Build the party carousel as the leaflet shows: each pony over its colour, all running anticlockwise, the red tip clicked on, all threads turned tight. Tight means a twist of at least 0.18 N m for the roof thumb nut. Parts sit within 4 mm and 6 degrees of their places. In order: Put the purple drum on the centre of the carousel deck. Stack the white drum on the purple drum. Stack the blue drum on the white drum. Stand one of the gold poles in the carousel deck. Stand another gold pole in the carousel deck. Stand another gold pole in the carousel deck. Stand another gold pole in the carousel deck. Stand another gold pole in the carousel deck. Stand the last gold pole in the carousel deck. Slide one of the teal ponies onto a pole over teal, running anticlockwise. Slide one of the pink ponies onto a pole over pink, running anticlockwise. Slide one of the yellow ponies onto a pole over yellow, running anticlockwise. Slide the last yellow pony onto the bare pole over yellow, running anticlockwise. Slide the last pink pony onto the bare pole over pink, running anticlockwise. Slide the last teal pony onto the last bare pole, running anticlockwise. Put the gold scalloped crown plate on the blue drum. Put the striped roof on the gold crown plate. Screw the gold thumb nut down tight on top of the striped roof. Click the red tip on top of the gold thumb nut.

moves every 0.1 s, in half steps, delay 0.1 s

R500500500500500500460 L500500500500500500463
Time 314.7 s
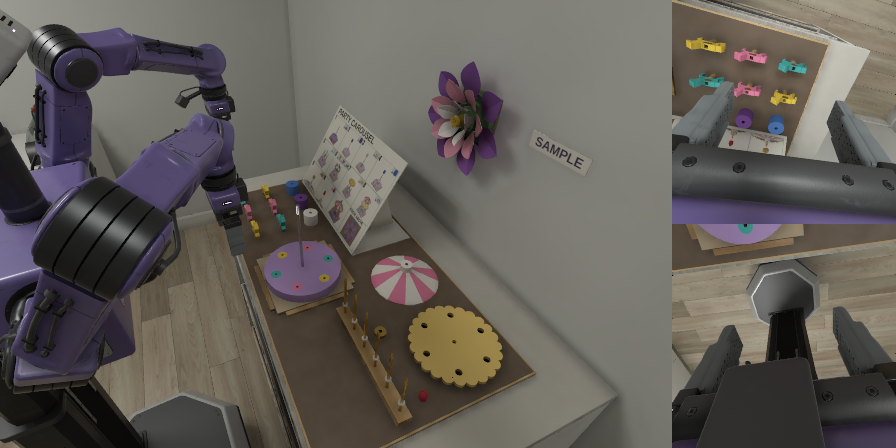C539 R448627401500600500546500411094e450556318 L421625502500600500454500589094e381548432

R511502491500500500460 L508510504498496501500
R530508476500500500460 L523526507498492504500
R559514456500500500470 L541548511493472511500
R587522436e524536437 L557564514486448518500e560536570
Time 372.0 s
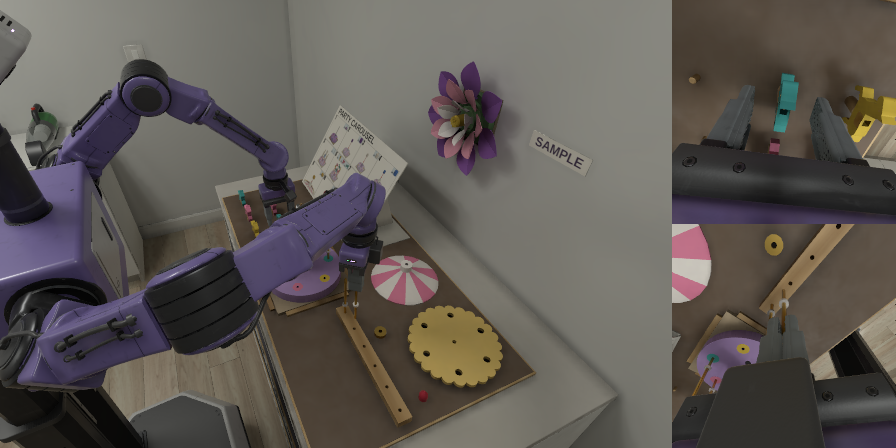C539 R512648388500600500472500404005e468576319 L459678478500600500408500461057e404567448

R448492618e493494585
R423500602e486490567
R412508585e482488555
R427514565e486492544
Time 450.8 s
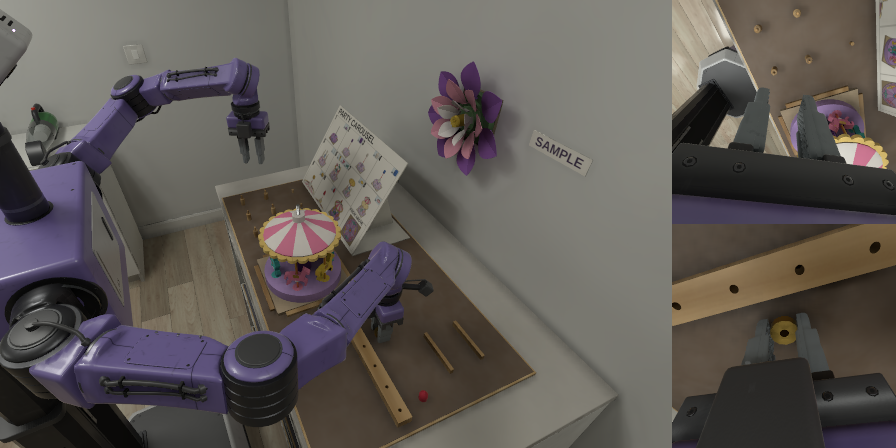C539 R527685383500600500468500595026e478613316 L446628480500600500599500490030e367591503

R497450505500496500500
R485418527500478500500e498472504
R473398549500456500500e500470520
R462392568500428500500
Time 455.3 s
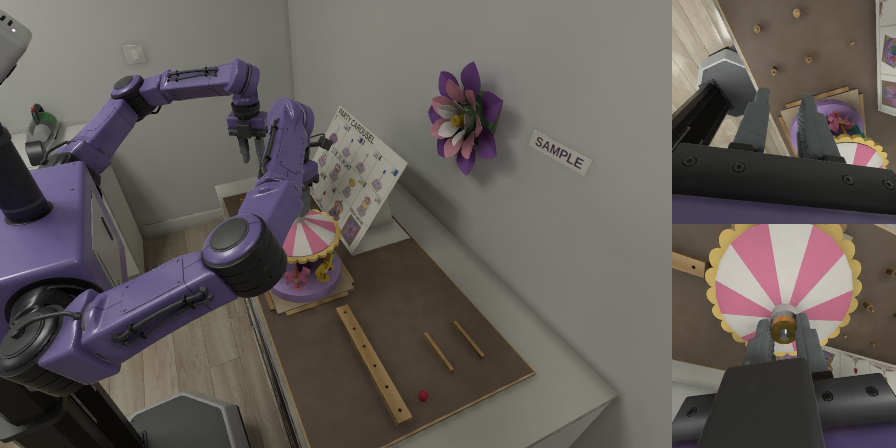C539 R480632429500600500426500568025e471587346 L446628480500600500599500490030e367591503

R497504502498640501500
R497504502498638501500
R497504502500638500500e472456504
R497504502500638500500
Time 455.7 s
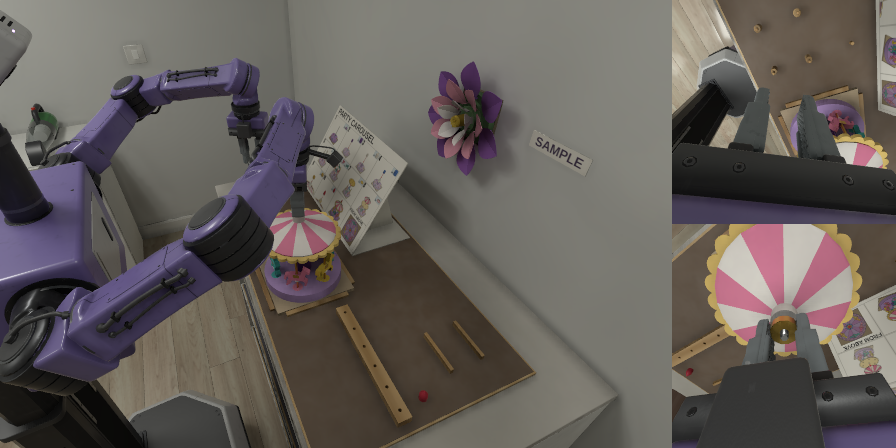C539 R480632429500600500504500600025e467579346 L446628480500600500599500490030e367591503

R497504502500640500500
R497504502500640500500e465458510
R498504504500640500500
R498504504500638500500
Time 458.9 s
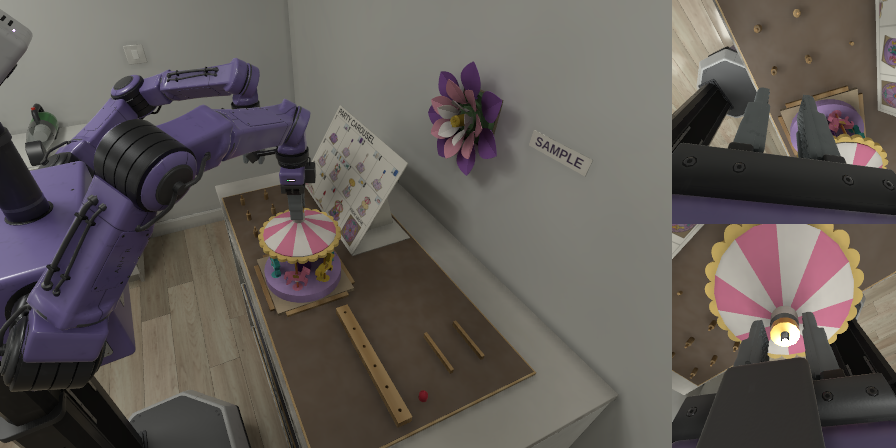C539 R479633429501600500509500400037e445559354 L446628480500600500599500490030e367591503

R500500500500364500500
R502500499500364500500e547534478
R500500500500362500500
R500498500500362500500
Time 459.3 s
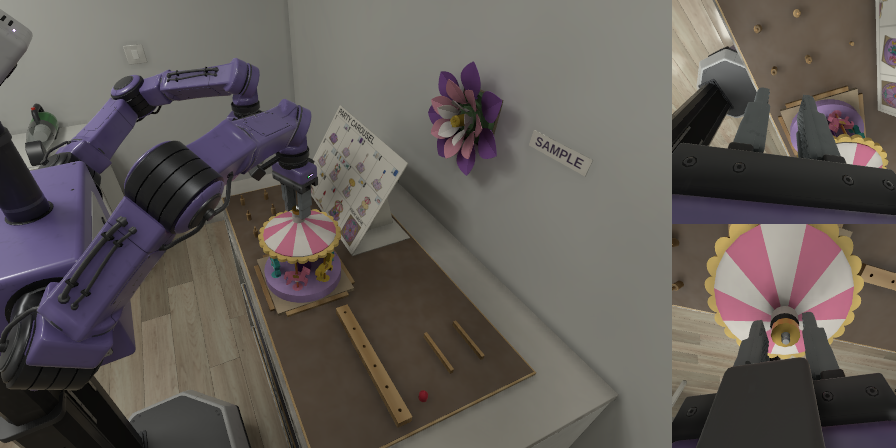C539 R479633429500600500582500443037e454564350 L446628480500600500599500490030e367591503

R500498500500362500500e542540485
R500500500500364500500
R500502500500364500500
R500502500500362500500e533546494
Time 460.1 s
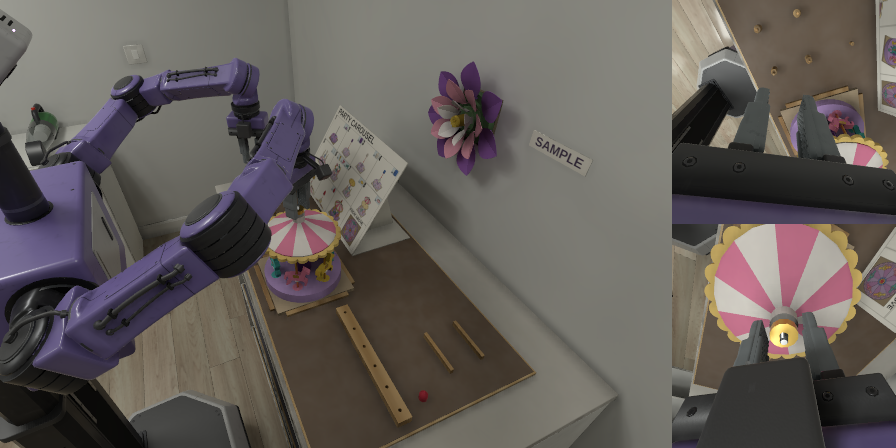C539 R479633429499600500542500591037e468580346 L446628480500600500599500490030e367591503

R500500500500364500500
R500500500500362500500
R500500500500362500500e517550505
R500500500500362500500
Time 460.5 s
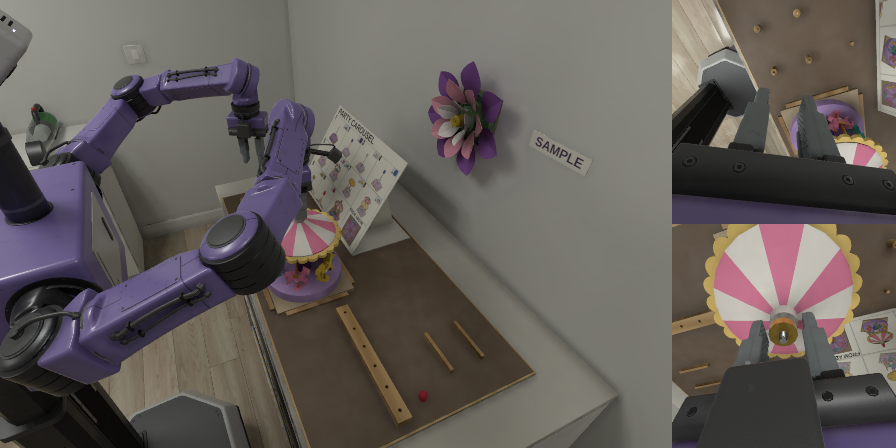C539 R480633429499600500459500591037e471588347 L446628480500600500599500490030e367591503

R499502498500364500500
R500502500500364500500e510552513
R500500500500362500500
R500500500500362500500
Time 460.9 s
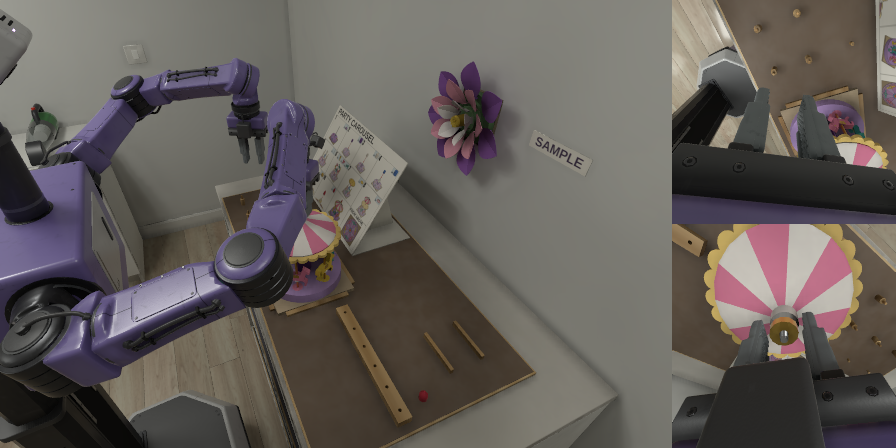C539 R480633429500600499404500527037e474597348 L446628480500600500599500490030e367591503

R500500500500366500500e503550513
R497500500500380500500
R500500500500400500500
R500500500500436500500
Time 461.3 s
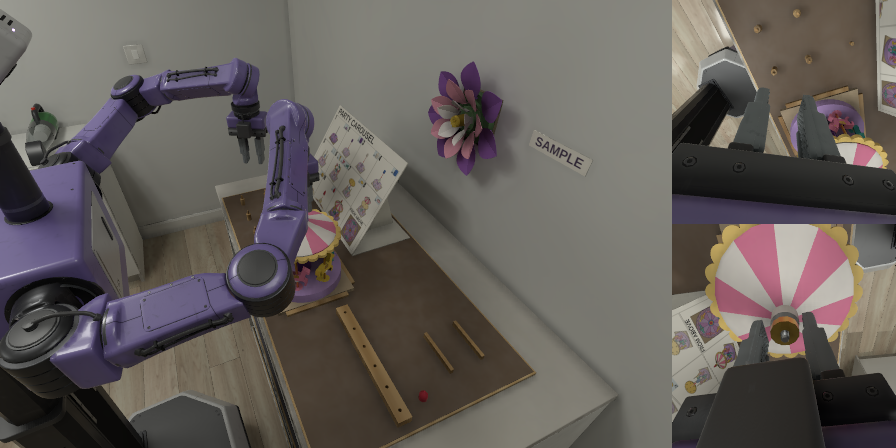C539 R480632429500600500415500447037e475606351 L446628480500600500599500490030e367591503

R500500500500470500500
hold
hold
hold
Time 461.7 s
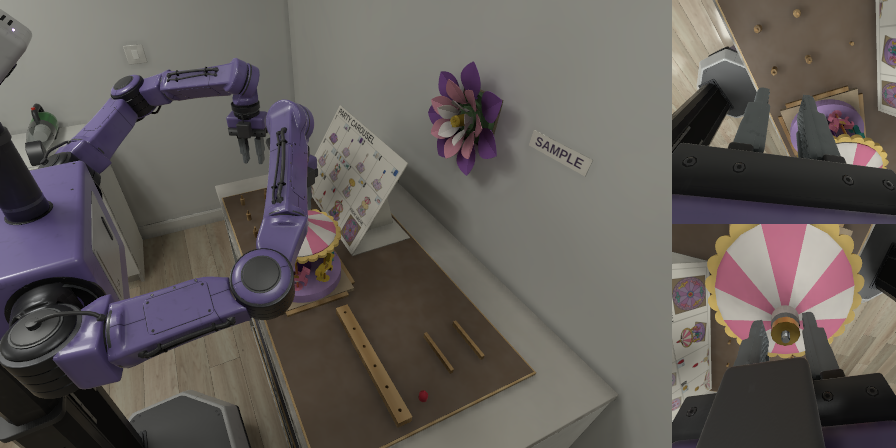C539 R480633429500600500434500425037e474609352 L446628480500600500599500490030e367591503

R500500500500500500463
hold
hold
hold
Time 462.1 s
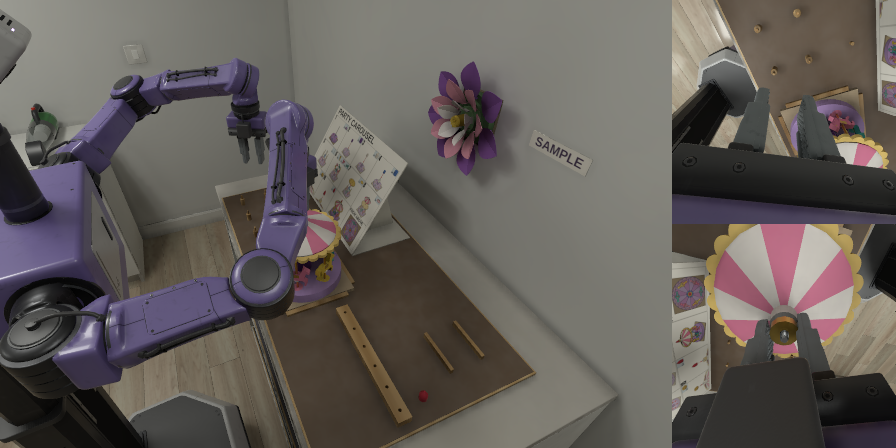C539 R479633429501600500434500425027e474609352 L446628480500600500599500490030e367591503

R500500500500516500500
R500500500500544500500
R500500500500578500500e501476494
R500500500500606500500
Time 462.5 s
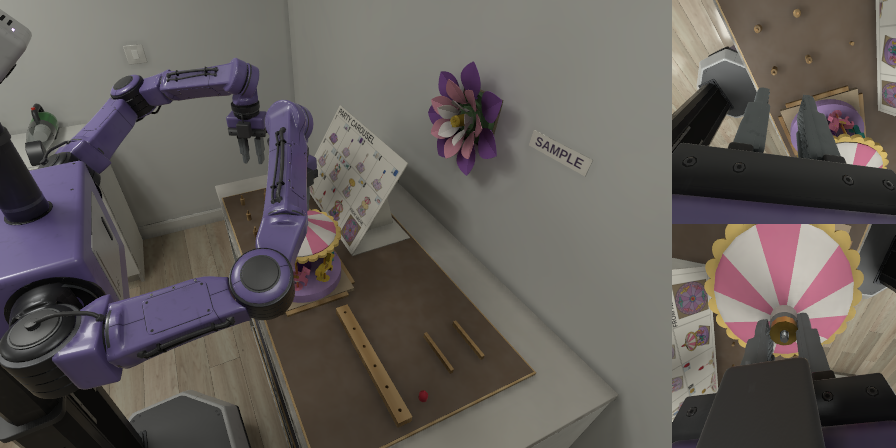C539 R479633429501600500427500432027e475608351 L446628480500600500599500490030e367591503

R500500500500624500500
R500500500500634500500e496452485
R500500500500636500500
R500500500500636500500
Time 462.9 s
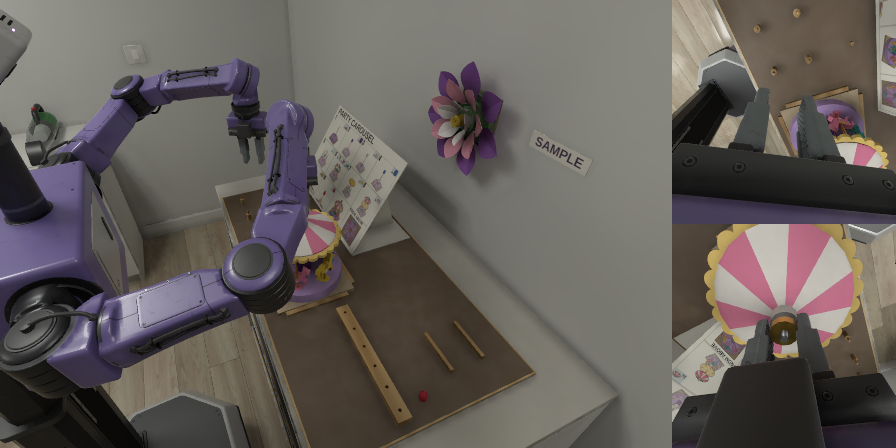C539 R480633429500600500400500498027e474600349 L446628480500600500599500490030e367591503

R499500498500636500500e490452490
R497500500500636500500
R497500500500636500500
R497500500500636500500e484454492
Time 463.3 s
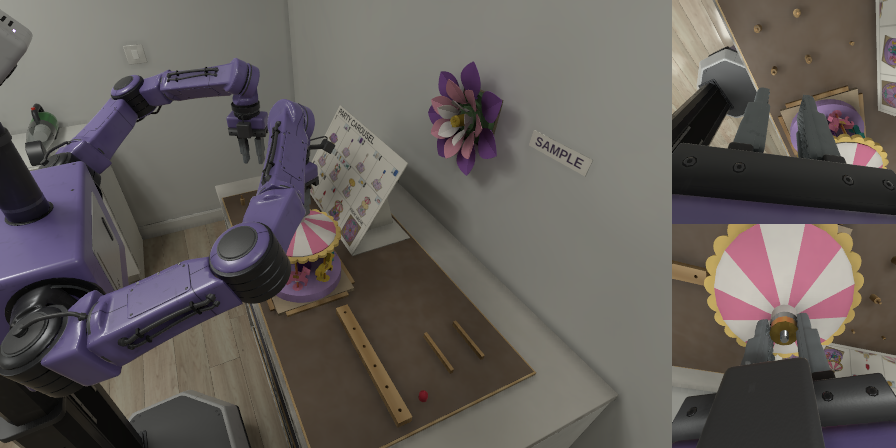C539 R480633429500600499433500575027e472591347 L446628480500600500599500490030e367591503

R497500500500636500500
R498500501500634500500e480458498
R497500502500634500500
R497500502500636500500e476458501
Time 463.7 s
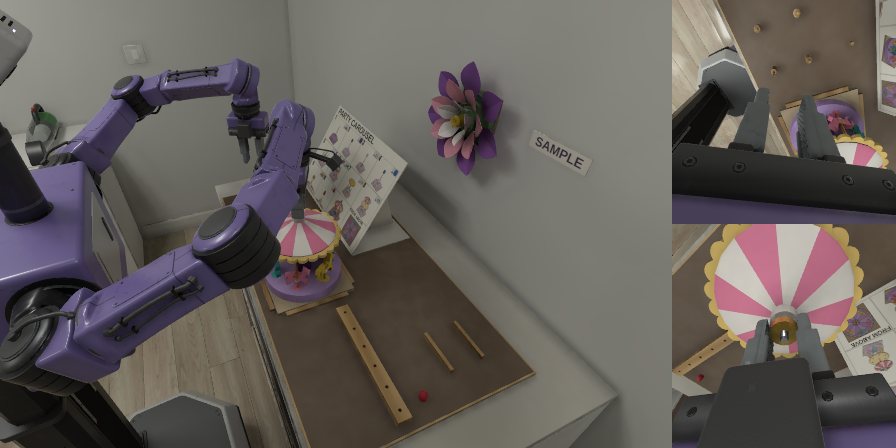C539 R480633429500600500513500599027e469583346 L446628480500600500599500490030e367591503

R497500502500636500500
R497500502500636500500
R497500502500636500500e469458506
R498500504500636500500
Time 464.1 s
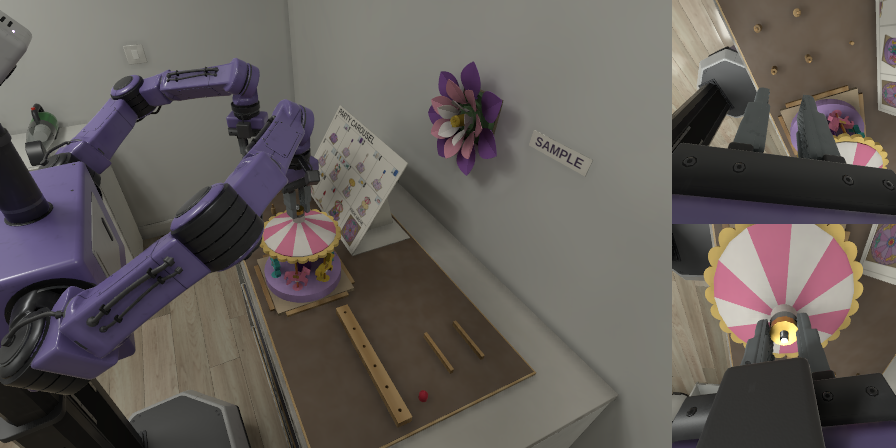C539 R480633429499600500583500555027e464575347 L446628480500600500599500490030e367591503

R498500504500634500500
R498500504500634500500e461460515
R500500503499636498500
R500500503500636500500
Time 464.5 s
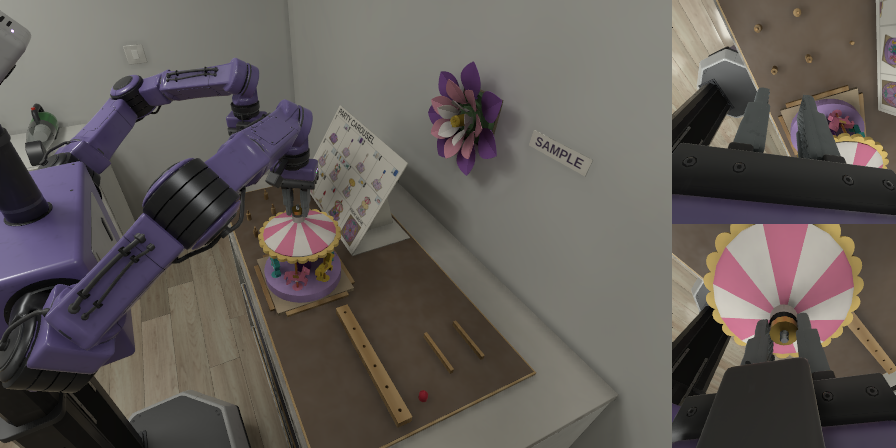C539 R479633429500600500596500473027e457567349 L446628480500600500599500490030e367591503

R500500503500636500500e455470523
R500502503499636498500
R501502502500636500500
R501502502500636500500e453480527
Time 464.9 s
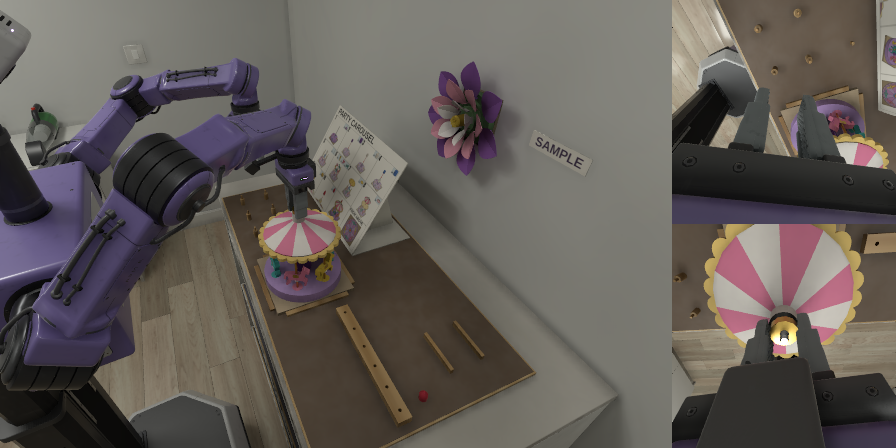C539 R479633429500600500542500409027e449561352 L446628480500600500599500490030e367591503

R501502502499636498500
R501502502499634498500
R501502502499634498500
R503502500499636498500e456492532
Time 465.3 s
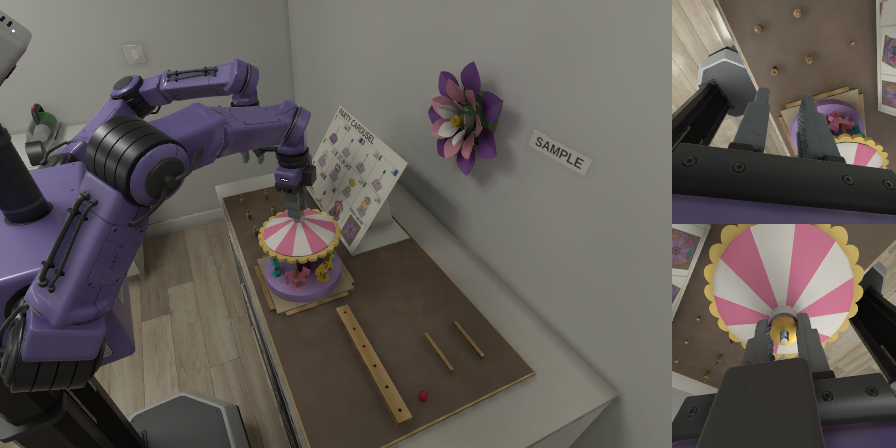C539 R479633429500600500459500409027e440558358 L446628480500600500599500490030e367591503

R502502499499628498500
R502502499500612500500
R502500499500582500500
R500500500500544500500
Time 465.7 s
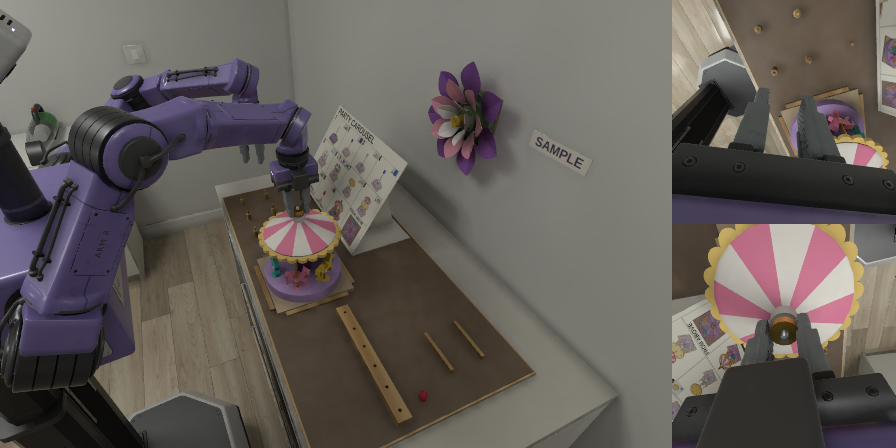C539 R479633429500600500406500466027e433556363 L446628480500600500599500490030e367591503

hold
hold
hold
R499500498498500501510
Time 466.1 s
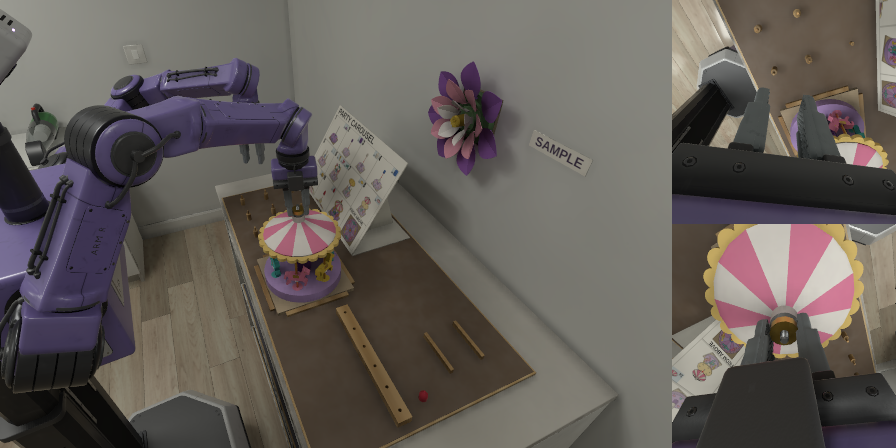C539 R480633429500600500401500485027e431557364 L446628480500600500599500490030e367591503

R500500497498496501500
R500500497498472501500
R500500500500442500500
R500500500500406500500
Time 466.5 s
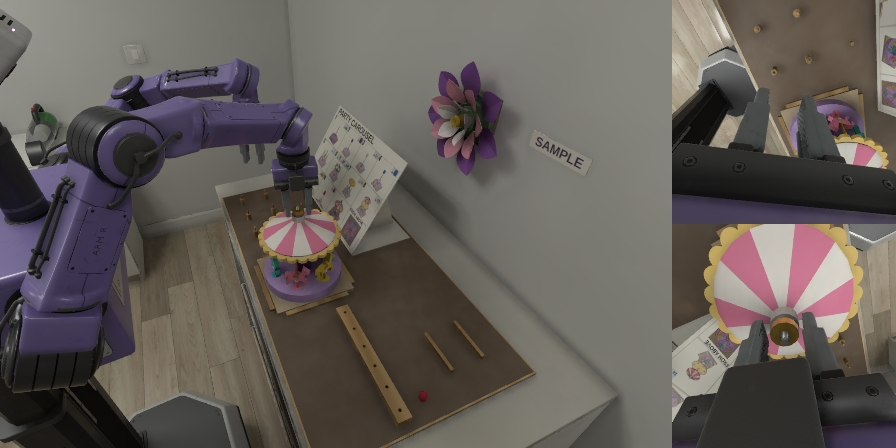C539 R479633429500600499403500476037e431557364 L446628480500600500599500490030e367591503

R500500500500382500500
R500500500500368500500e545506467
R500500500500366500500
R500500500500364500500
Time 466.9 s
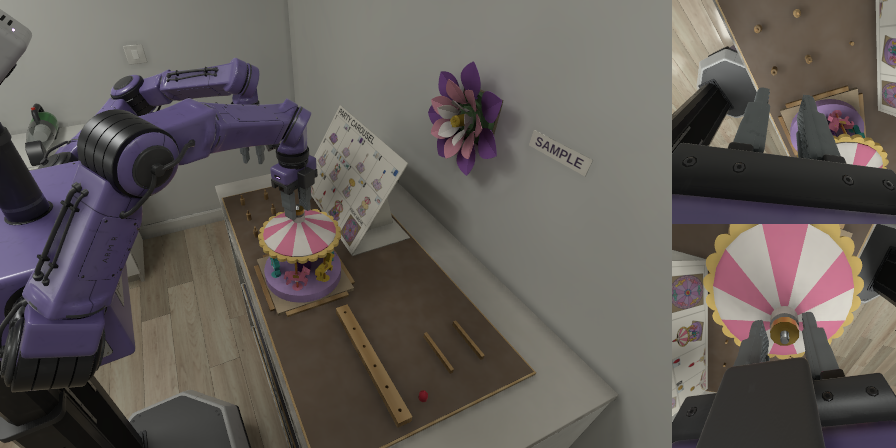C539 R479633429500600499444500417037e437557360 L446628480500600500599500490030e367591503

R500500500500364500500e551516468
R500500500501364502500
R502500499501366502500
R502500499500366500500
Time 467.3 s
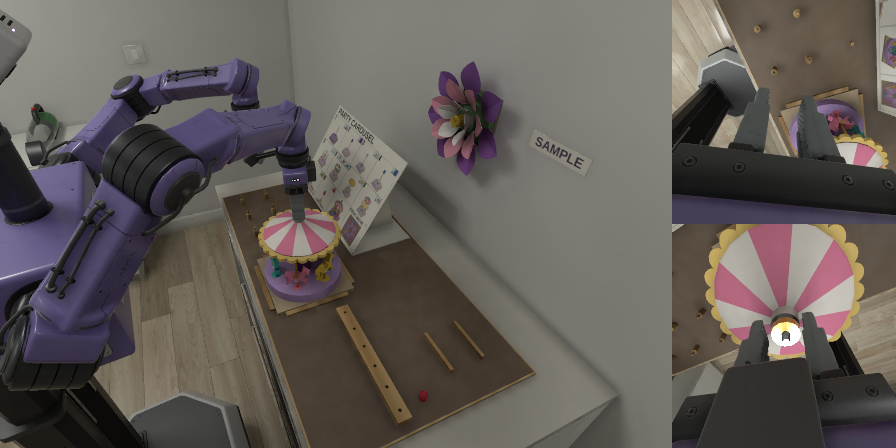C539 R479633429500600500527500404037e447560354 L446628480500600500599500490030e367591503

R499500498500364500500e547532478
R497500500500364500500
R500500500500364500500
R500500500500364500500e543540484
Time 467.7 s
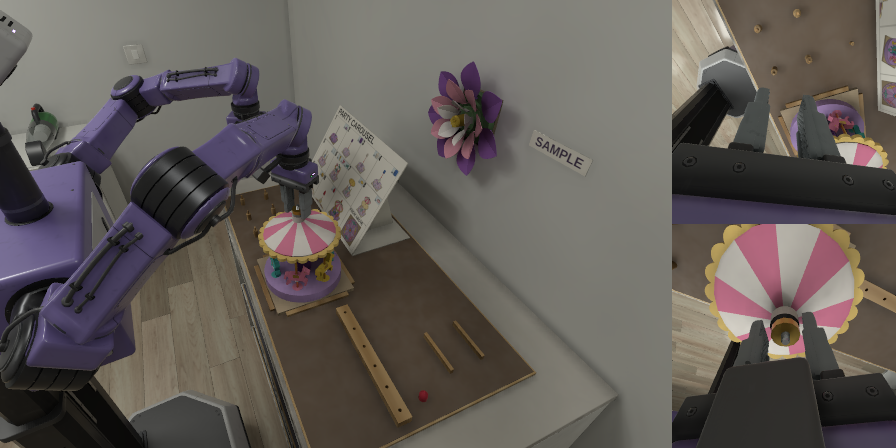C539 R479633429500600500590500457037e455565350 L446628480500600500599500490030e367591503

R500500500500364500500
R502500499500366500500
R500500500500366500500e535544493
R500500500500364500500
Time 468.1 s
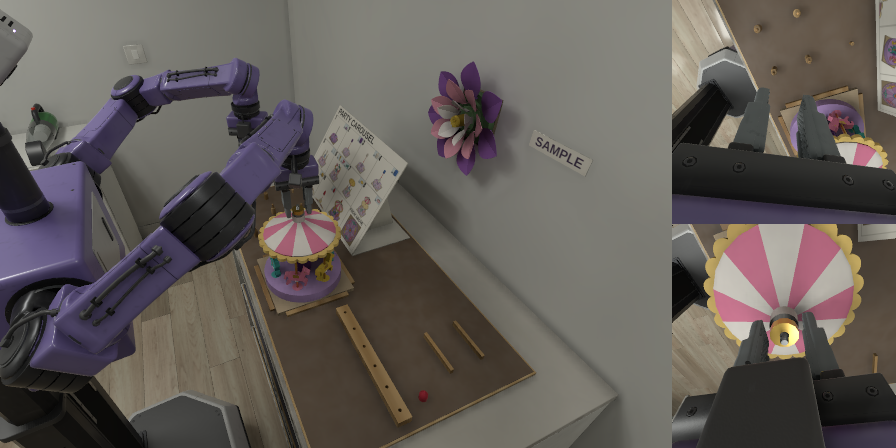C539 R480633429499600500592500540037e462572347 L446628480500600500599500490030e367591503

R500500500500364500500
R500500500500364500500e527546499
R500500500500366500500
R500502500500366500500e524550501
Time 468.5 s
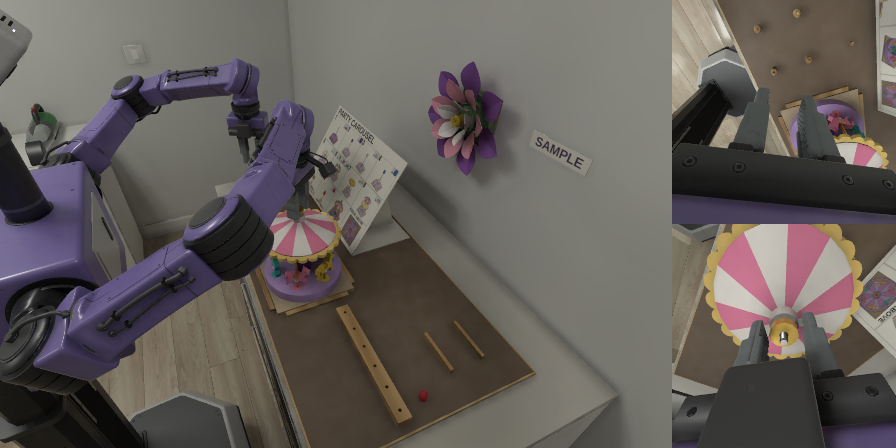C539 R479633429499600500529500596037e468580346 L446628480500600500599500490030e367591503

R500502500500364500500
R500500500500364500500e518550504
R500500500500364500500
R500500500500364500500
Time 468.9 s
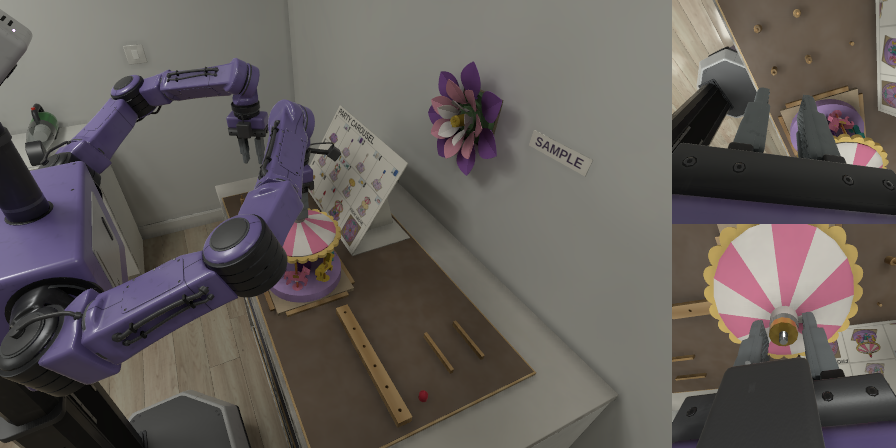C539 R480633429500600499447500585037e472589347 L446628480500600500599500490030e367591503

R500500500500364500500e512550509
R499500498500364500500
R500502500500366500500
R500502500500366500500e506552513
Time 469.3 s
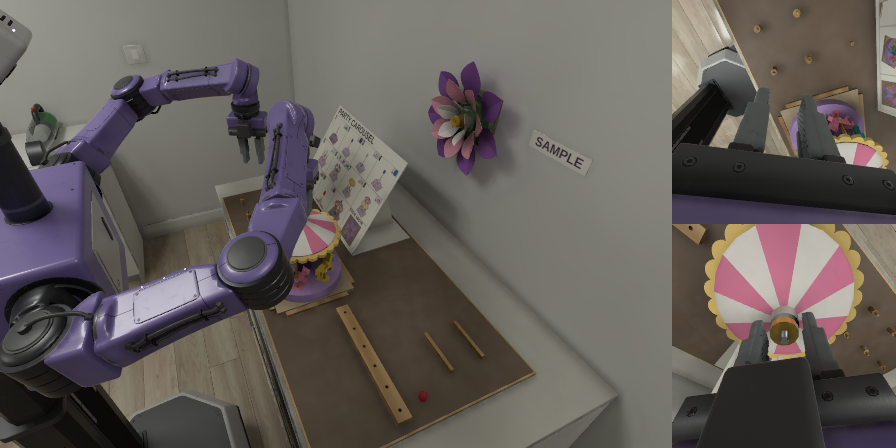C539 R480633429500600499401500515037e474598348 L446628480500600500599500490030e367591503

R498500501500368500500
R500500500500380500500
R500500500500400500500
R500500500500436500500
